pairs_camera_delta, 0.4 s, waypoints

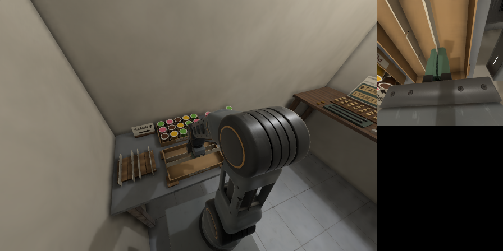R 36 155 663, 0 72 70, 34 66 -67, 1. Camera 662, 0 -72 -70

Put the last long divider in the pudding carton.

position x=+1 y=+16 z=+16 grip=-1
